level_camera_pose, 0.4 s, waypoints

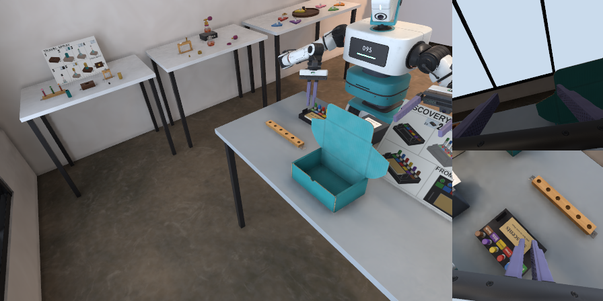R 325 781 1307, -14 92 -37, -93 1 38, 14. L 517 566 752, -83 23 -51, -49 12 86, 128. Base. Camera 875, -8 61 78, 99 14 0
R581695577486592463407501538014 L629642438417523449451512586128 B500500500

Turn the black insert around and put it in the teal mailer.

R579695582472593475435501576014
